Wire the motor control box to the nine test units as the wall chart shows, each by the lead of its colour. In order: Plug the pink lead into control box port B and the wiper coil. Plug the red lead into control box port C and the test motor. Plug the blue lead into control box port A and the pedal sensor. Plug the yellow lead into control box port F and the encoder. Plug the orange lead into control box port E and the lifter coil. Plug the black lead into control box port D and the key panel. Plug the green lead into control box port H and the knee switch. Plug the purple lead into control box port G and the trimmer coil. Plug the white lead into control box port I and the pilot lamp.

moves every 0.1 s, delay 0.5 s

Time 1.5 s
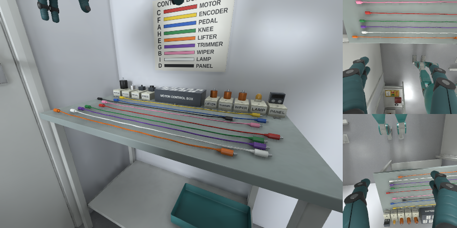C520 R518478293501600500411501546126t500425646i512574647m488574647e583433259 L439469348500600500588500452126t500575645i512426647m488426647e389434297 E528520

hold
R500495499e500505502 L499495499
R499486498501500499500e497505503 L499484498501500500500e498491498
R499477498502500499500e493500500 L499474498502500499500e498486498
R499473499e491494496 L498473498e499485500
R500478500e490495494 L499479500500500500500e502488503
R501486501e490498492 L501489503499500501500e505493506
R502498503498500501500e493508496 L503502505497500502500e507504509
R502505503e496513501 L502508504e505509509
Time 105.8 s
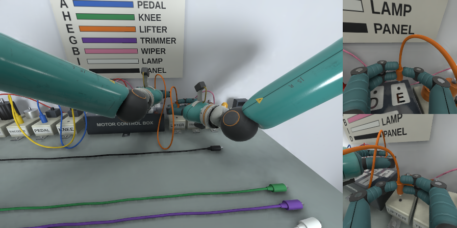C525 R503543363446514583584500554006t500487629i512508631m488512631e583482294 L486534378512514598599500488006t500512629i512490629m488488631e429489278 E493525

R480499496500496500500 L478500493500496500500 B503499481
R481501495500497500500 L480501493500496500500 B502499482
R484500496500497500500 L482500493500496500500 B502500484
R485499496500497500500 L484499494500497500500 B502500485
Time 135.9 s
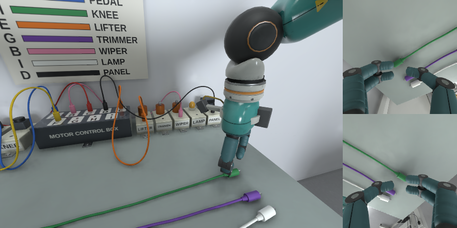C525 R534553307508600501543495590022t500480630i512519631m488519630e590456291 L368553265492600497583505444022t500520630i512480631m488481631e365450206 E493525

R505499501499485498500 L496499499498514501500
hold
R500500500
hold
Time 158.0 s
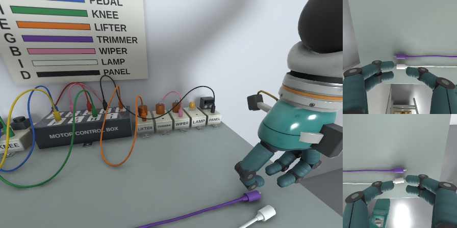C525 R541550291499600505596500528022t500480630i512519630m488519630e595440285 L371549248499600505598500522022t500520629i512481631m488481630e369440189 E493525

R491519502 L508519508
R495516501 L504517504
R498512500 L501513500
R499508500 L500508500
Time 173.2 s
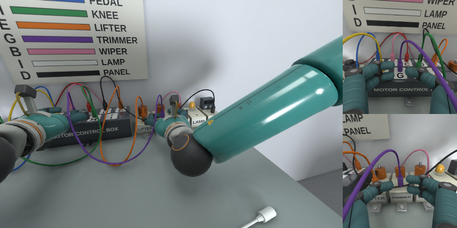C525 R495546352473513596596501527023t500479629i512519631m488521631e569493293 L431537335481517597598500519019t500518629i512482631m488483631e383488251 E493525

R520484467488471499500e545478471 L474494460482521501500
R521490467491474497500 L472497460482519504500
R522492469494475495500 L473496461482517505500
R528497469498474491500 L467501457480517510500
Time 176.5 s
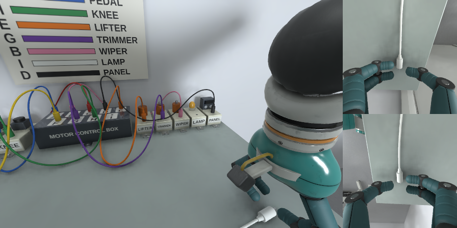C525 R540559285516598507460500592023t500480629i512519631m488519630e591459292 L375558243483599495525500403022t500520629i512481631m488481631e366448196 E493525

R500504500
hold
hold
Rt500504500i500497501m500496500 L501502499t500495500i500503501m500504500
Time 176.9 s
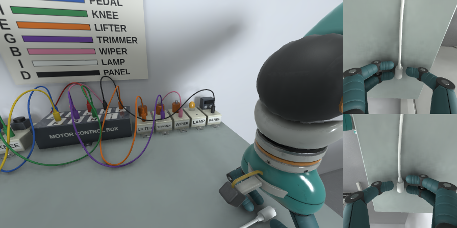C525 R539563285516598507460500592023t500480629i512519630m488519630e590463293 L375563243483599496525500403022t500520629i512481631m488481631e365450199 E493525

R501502499m500495500 Lt500494500i500504501m500505500
Rt500504500i500497501m500495500 Lm500505500
R502501499t500503500i500497502m500495500 Lt500496500i500504501m500505500
Rt500503500i500497502m500495500 Li500504501m500505500
R501501500t500503500i500497502m500495500 Lt500503500m500500499
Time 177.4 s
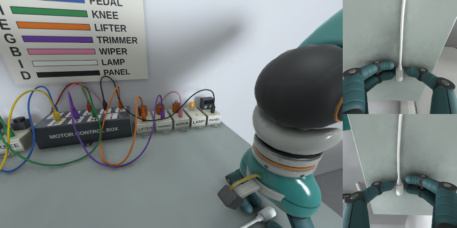C525 R539565285516599507460500592022t500480629i512519629m488519630e589463293 L375564243483599496525500403022t500520629i512481630m488481631e365450199 E493525

Rt500499500i500496501m500500499 Li500503502m500499500
Rt500498500i500496501m500501500 Li500504501
Ri500496501
Ri500496501 Li500504501
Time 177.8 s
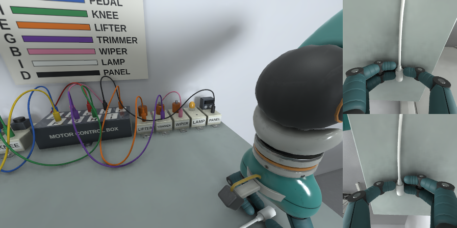C525 R540565285516599507460500592014t500484629i512515629m488514631e590463293 L375564243483599496525500403012t500514630i512485629m488486631e365450199 E493525

Rt500504498i500499500m500497499 Li500504501
Rt500511494i500495497m500492495
Rt500517490i500491495m500487493 Lt500495498i500501500m500504498
Rt500517489i500488493m500486492 Lt500488494i500505497m500509496
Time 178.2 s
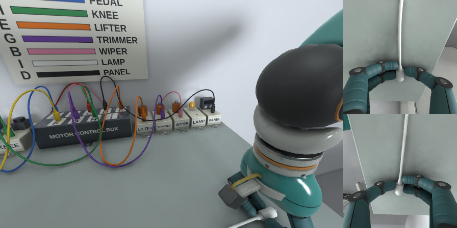C525 R540564285516599507460500592011t500484630i512511629m488513631e590463293 L375564243483599496525500403013t500517630i512489630m488486631e365450199 E493525

Rt500516490 Lt500482489i500510493m500513492
Lt500483489i500512493m500514492
Lt500484490
Rm500486492 L500501499
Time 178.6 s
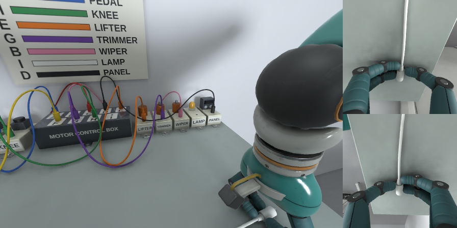C525 R540565285516599507460500592008t500486628i512509629m488512630e590463293 L375564243483599496525500403011t500518630i512493630m488486631e365450199 E493525

hold
Li500513493
hold
hold
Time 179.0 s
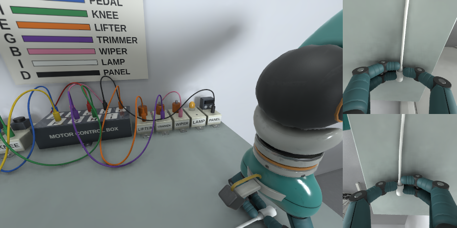C525 R540565285516599507460500592006t500487628i512510629m488512630e590463293 L375564243483599496525500403006t500513628i512492629m488488630e365450199 E493525

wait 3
R500496500 L501493500501500500500
R500490500 L502485502503500499500
R500484502500501500500t500514491i500488494m500487493 L506478506511499495500t500486491i500512493m500513493
R500481504500503501500t500511494i500491496m500489495 L511476510519498491500t500489494i500510495m500510495
R498479507501504502500 L516475515525497487500t500488493m500511495
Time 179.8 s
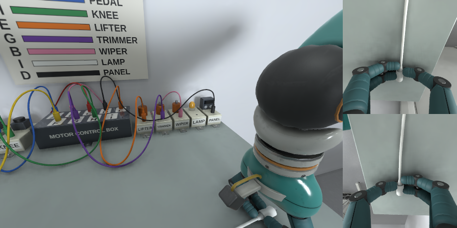C525 R540565285516599507460500592006t500487628i512510629m488512630e590463293 L375564243483599496525500403006t500513628i512492629m488488630e365450199 E493525

R496477509501503503500 L520477521529497484500
R494478511501502503500 L522480525531497483500t500486492i500512494m500513494
R493480513501502504500 L524484527529497482500t500484490i500514492m500515492
R494484512501501504500 L522488524524497482500
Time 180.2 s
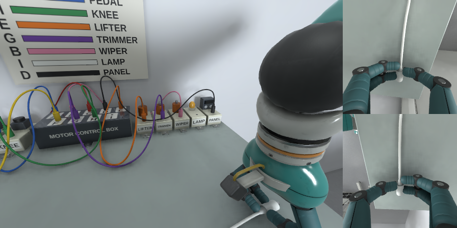C525 R540560286516599507461500592006t500487628i512510629m488512630e591460292 L377557245488599507527510404006t500513628i512492629m488488630e366446194 E493525

R494487510502500504500 L519491520519498484500t500483489m500515491
R495489508502499504500 L517493518516499486500
R495490508501499505500 L518494517514499486500t500486492i500512494m500513493e496522495
R495491508501499505500 L516494516512499487500t500488493i500510494m500511494e494509511
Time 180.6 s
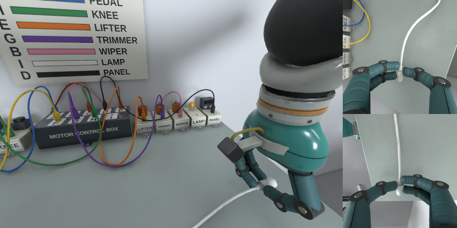C525 R537549290511599508466496594006t500487629i512510630m488512631e595453289 L387547257511585551539544419006t500513628i512492630m488488631e372440179 E493525

R496492508501499505500 L512495516510498490500e492498525
R496494507501498504500 L511497515509498490500i500511494e491496533
R496493507501498505500 L512495515509499490500e492498534
R495492508501498506500 L514494517509499489500
